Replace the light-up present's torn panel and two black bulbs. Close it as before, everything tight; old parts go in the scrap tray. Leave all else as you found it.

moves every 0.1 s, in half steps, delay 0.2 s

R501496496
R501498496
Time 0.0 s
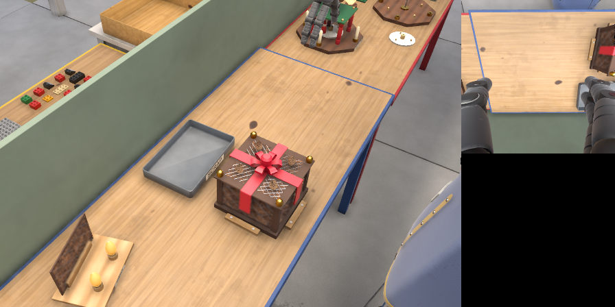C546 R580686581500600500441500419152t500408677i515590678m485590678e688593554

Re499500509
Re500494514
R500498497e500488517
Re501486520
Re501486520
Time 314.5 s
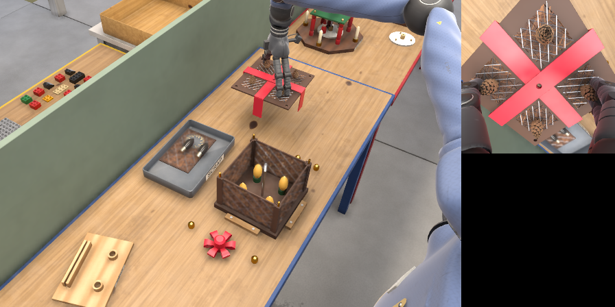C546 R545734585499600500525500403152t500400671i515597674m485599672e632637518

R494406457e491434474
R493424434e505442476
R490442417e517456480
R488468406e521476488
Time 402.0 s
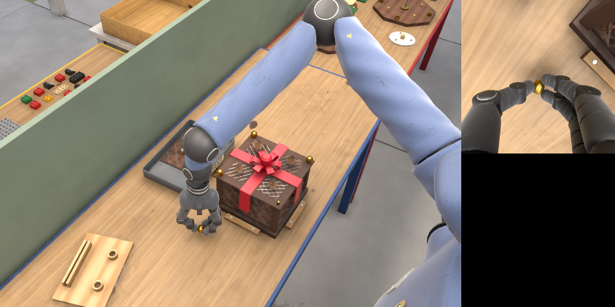C546 R483776448500600500600500508010t500483676i515515678m485516678e562633496

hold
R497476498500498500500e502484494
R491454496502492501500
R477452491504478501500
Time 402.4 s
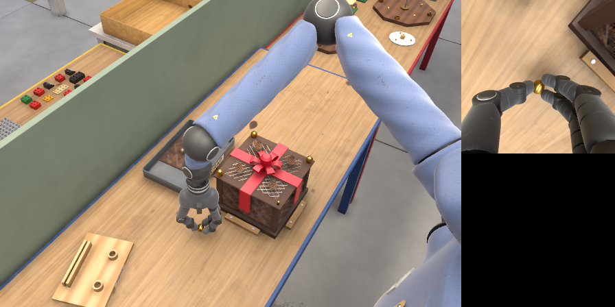C546 R483775448500600500600500508010t500483676i515515678m485516678e563632496

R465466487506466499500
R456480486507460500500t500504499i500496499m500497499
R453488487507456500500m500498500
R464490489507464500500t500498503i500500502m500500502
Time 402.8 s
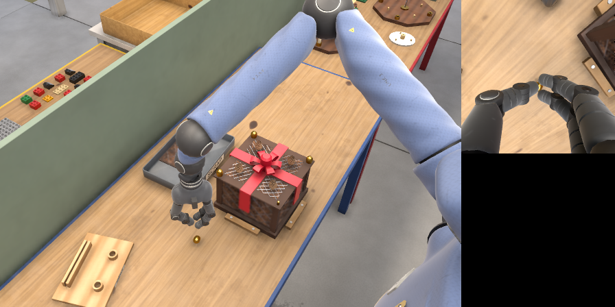C546 R476766446499600503596500529000t500490673i515509676m485509676e558624489

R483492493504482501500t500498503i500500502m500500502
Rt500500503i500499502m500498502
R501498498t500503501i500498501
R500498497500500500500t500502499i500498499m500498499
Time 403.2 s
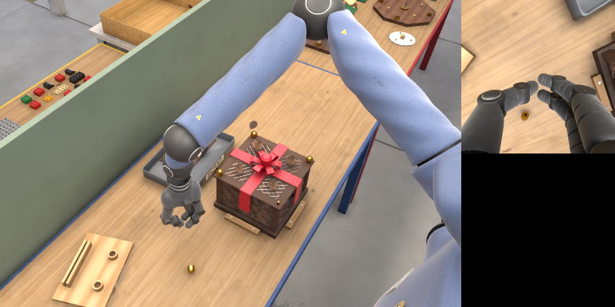C546 R471765445499600506590498545000t500489676i515509678m485509678e554622485

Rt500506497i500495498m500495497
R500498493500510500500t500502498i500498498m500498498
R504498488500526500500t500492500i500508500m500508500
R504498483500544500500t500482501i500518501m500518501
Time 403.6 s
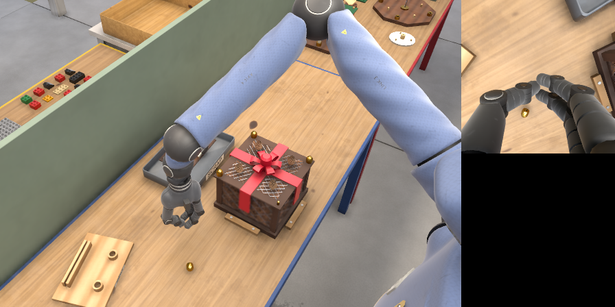C546 R471766445499600506591498542000t500492675i515506677m485506677e554622485

R505498479500556500500t500481501i500519501m500519501
R505500476498562499500t500488501
R506500477498562499500e492522504
R505500476500562500500
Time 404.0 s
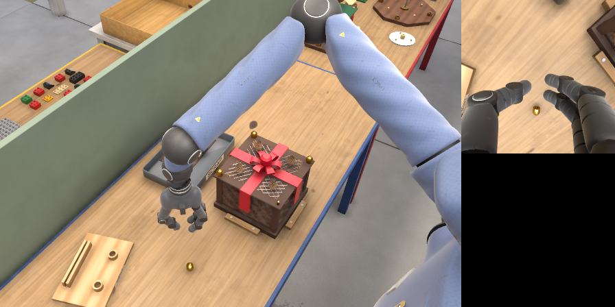C546 R472766442501600506599499511025t500475676i515523678m485523678e553625486

R507500476500562500500
R506500475500562500500
R506498477500562500500
R506498475499564502500e499524509
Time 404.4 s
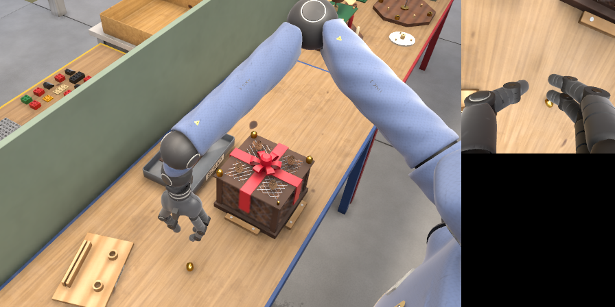C546 R473766437503600504594499466031t500472677i515526678m485526678e552630487

R506500477499564502500e499522509
R505500476500562500500
R506500475500562500500
R506500475499564502500
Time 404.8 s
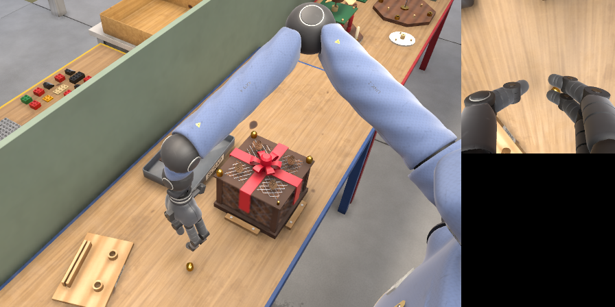C546 R475766433503600502569499427031t500472677i515526678m485526678e552634489

R506498477499564502500e503524510
R506500477500562500500e498520506
R506500475502562501500e497522505
R506500475502562501500e497522505
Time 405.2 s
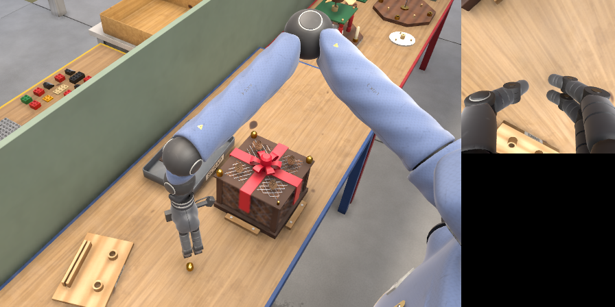C546 R476767428502600500529499404031t500472677i515526678m485526678e552639491

R507500476502564501500
R507498476502564501500
R506500475502562501500e493498495
R503500478500562500500e492480487
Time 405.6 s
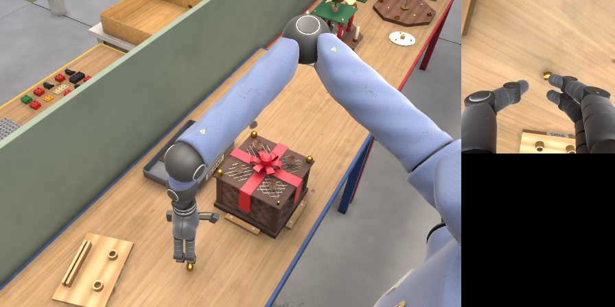C546 R477767424501600500483501402031t500472677i515526678m485526678e551643492

R504500481500558500500e495492494
R505506486499554502500e499516504
R503508492499548502500
R503510495499546502500
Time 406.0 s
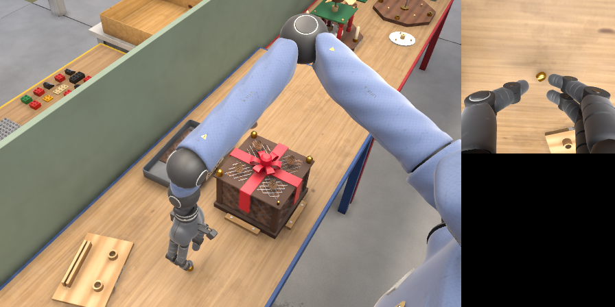C546 R478768419501600500443500418031t500472677i515526678m485526678e549641490

R501510496499544502500
R500512497499544502500
R501512498500544500500
R501512498502544501500e499520504
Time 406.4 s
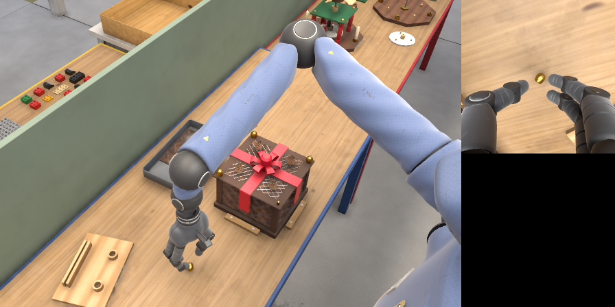C546 R478770419499600499418499442031t500472677i515526678m485526678e550646492

R500512497500544503500e503520507
R501510496500540503500e503520507
R501508496499534502500e503520507
R500506497500522500500
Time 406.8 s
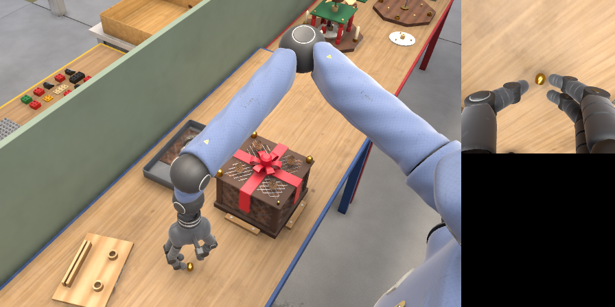C546 R478774419498600500403497475031t500472677i515526678m485526678e550651493

hold
R500498497502502501500
hold
hold
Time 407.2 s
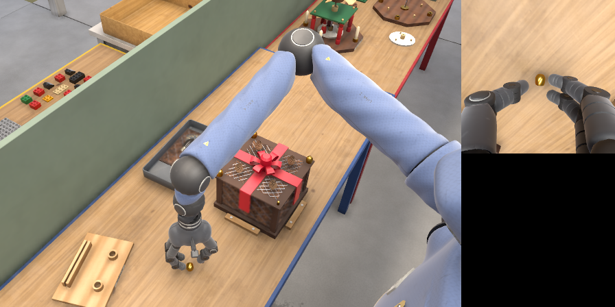C546 R478775419497600500401497484031t500472677i515526678m485526678e549653493

hold
R501500498
R500504497
R500508497
R498508496
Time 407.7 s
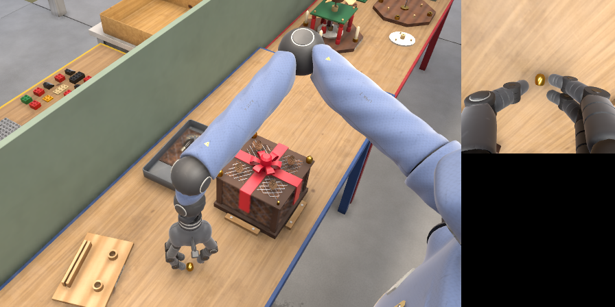C546 R478775419497600500401497485031t500472677i515526678m485526678e549653493

R500508497
R500508497
R500508497
R501508496
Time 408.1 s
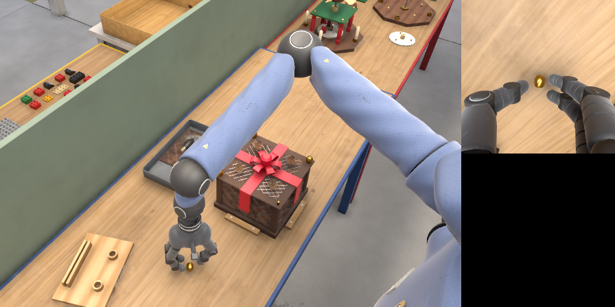C546 R478778419497600500401497484031t500472677i515526678m485526678e549655493

R502508497
R501508498
R501508498
R500508497
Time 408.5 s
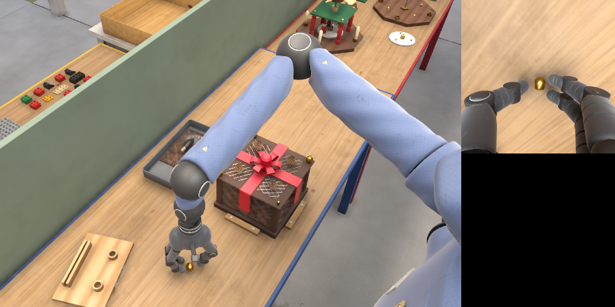C546 R478779419497600500401497484031t500472677i515526678m485526678e548656493

R500508497
R501508498
R501498498
hold
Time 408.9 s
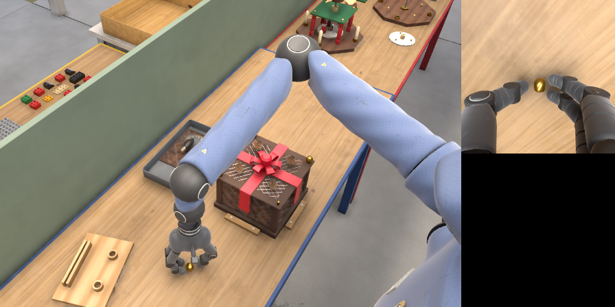C546 R478781419497600500401497484031t500473676i515526678m485526678e548658493

Rt500499500
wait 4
Rt500508500i500492500m500491500
Rt500511500i500489500m500489500
Rt500502500i500500501m500499500
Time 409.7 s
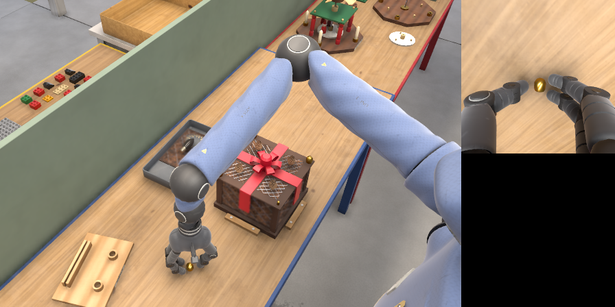C546 R478781419497600500401497484031t500473676i515526678m485526678e548658493

Rt500503499i500497499m500497499
Rt500507498i500494498m500494498
Rt500511497i500491498m500491498
Ri500493498
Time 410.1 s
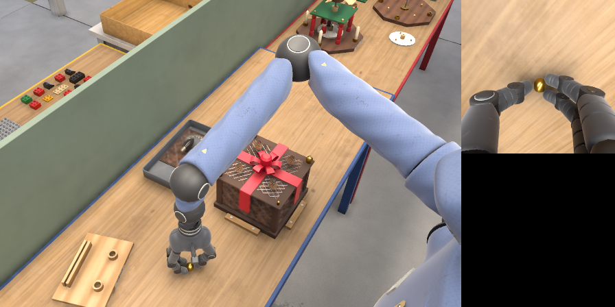C546 R478781419497600500401497484019t500479676i515521678m485520678e548658493

Ri500493498
Rt500506498i500492497
hold
R501500498
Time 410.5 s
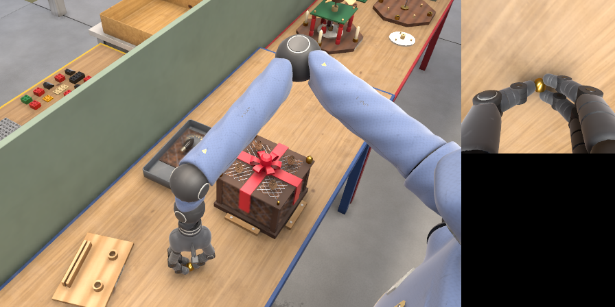C546 R478781419497600500401497484008t500485675i515517678m485513676e548658493

hold
hold
hold
hold
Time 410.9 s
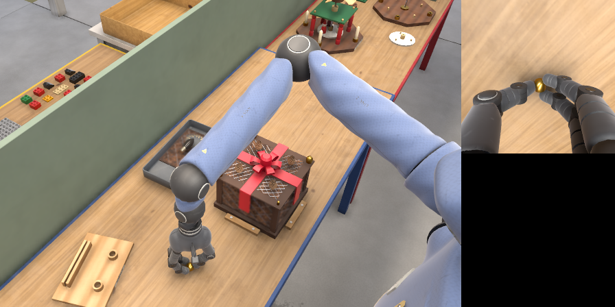C546 R478781419497600500401497484008t500485675i515517677m485513676e548658494

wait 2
R501488496
R501478496497498500500
R501476496493494500500
R502480497488490499500
R502488497483486500500
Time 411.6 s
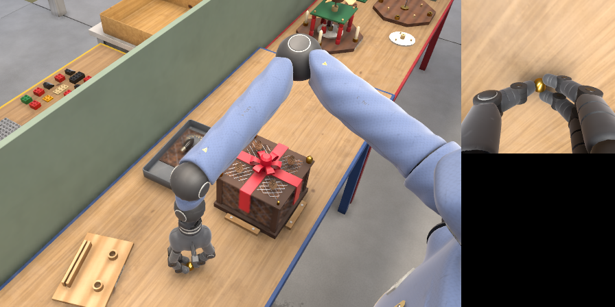C546 R478780419497600499401497484008t500485675i515517677m485513676e549657494

R502492497478482499500
R503494495476480500500
R503494495474480499500
R502496494475480497500
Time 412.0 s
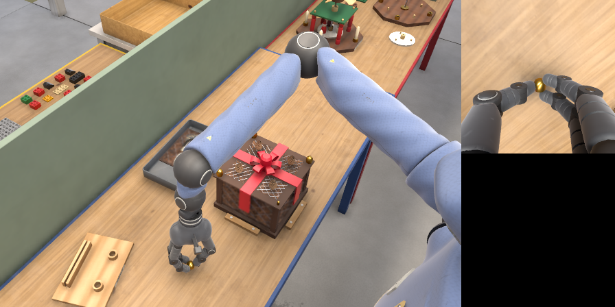C546 R478777418498599485404494473008t500485675i515517677m485513676e558660501

R500494493475480497500
R503496492475480494500e513520509
R503498495473480493500e508520506
R500498493473482493500
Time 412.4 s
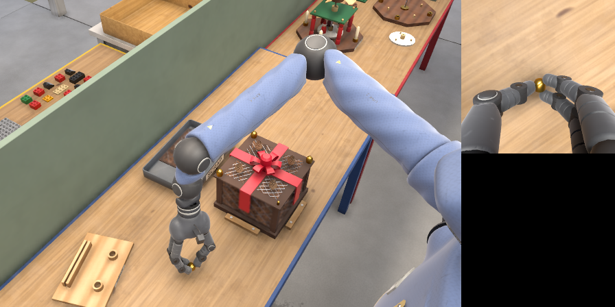C546 R479776417504594467409490460008t500485675i515517677m485513676e562665504

R501498491474484492500
R501498491474484492500
R501500491475484490500
R501502491474484489500
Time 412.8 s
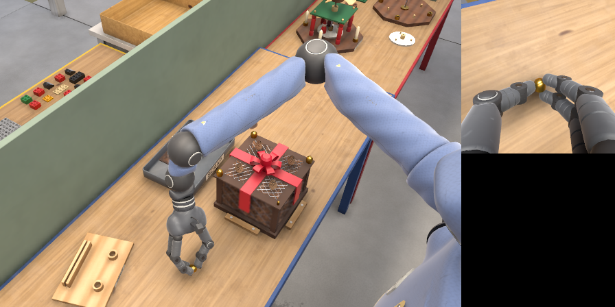C546 R480776415513587453413487452008t500485675i515517677m485513676e562668504

R500500490475484487500
R500500490475484487500
R500500490475484487500
R500502493478486487500
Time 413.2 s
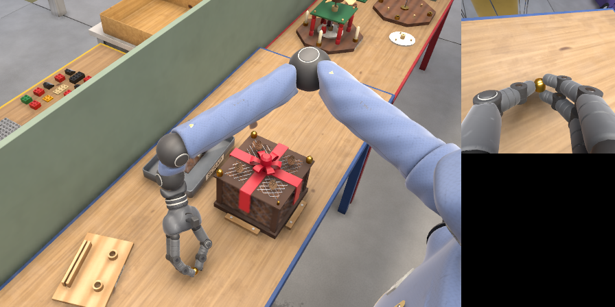C546 R480776414526576440418484445008t500485675i515517677m485513676e558672502

R499502494478486487500
R498504496478490487500
R498504499480492486500t500507497i500491497m500499500e443494450
R500506500480492486500
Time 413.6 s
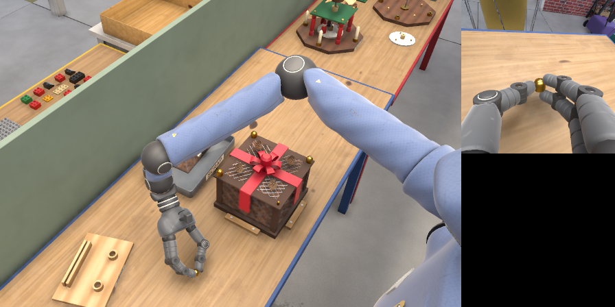C546 R480776412541559430423480439008t500485675i515517677m485513676e545675493

R498504499480492486500
R498508499479492485500
R498506499480494486500
R500508497483494486500
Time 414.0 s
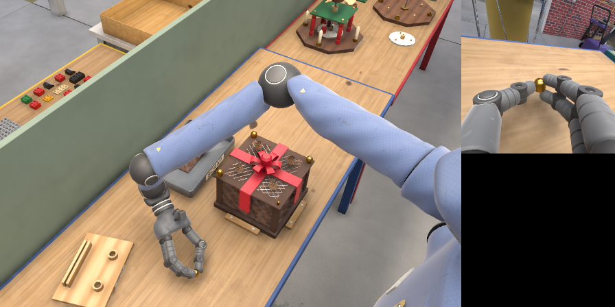C546 R480777412549545425424479438008t500485675i515517677m485513677e536674485

R500506500486496488500
R498506499490498490500
R503508500490498493500
R502506497493498495500
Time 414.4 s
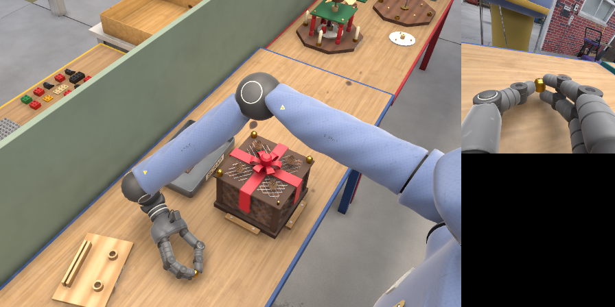C546 R479779413555529422424478438008t500485675i515517677m485513677e521671468

hold
hold
hold
R502498497
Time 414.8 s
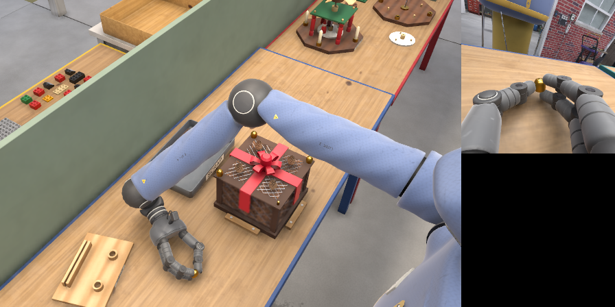C546 R479780413557524421424478438008t500485675i515517677m485513677e519671465

hold
R502498497
hold
R502498497
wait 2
R502504497e503508502
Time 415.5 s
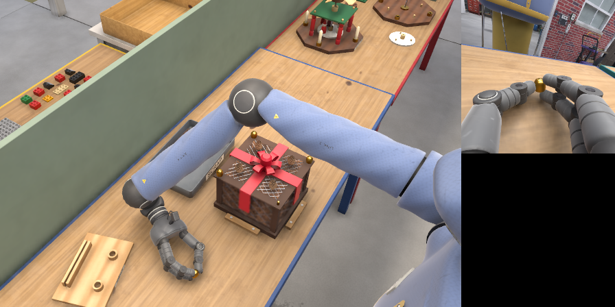C546 R479780413557524421424478438008t500485675i515517677m485513677e519671465

R501506496e505510503
R501504498
hold
hold
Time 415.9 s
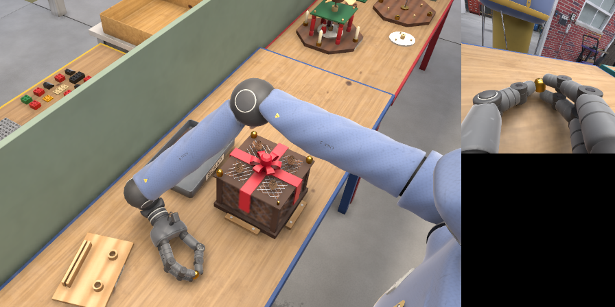C546 R480781413557524421425478438008t500485675i515517677m485513677e520672466

hold
Rt500506498m500503500
Rm500505501
Rm500508503
Rm500508503
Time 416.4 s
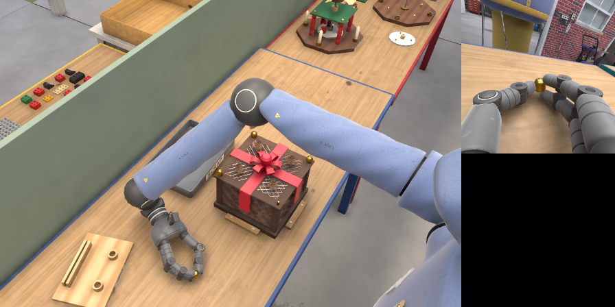C546 R479781413557524421424478438009t500485675i515517677m485515677e520672467

Rm500508502
Rm500508502
Rm500508502
Rm500508502
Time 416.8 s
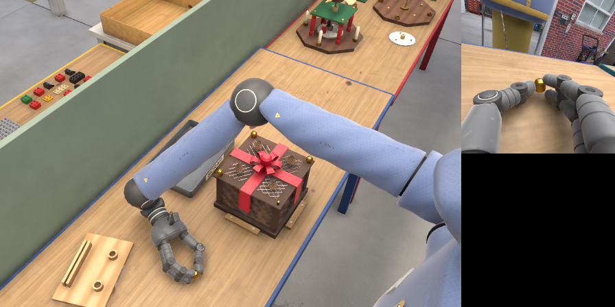C546 R479781413557524421424478438014t500485675i515517677m485525680e520672467

hold
hold
R501500496
R501504496
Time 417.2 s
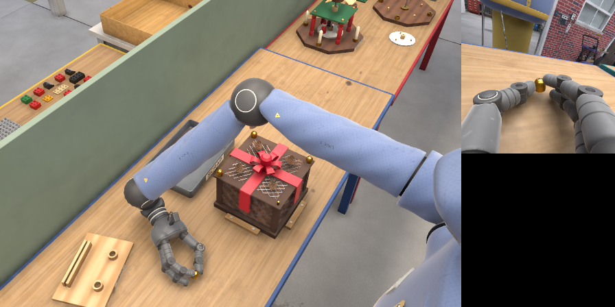C546 R479781413557524421424478438017t500485675i515517677m485532682e520672467

R502506497e502510504
R501506498e503510507
R501504498e502508501
R501498498m500508501e493504493
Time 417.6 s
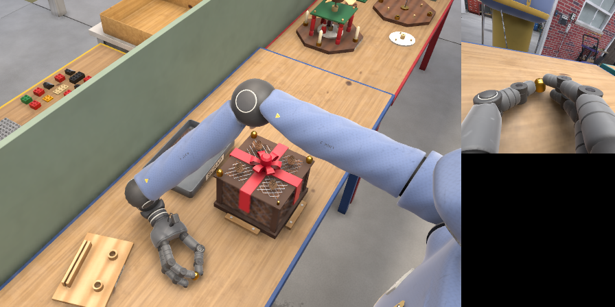C546 R480782413557524421424478438018t500485675i515517677m485533682e521673467

R501496496e490504493
Rm500508501e495504494
Rm500508501
R501498498m500508501
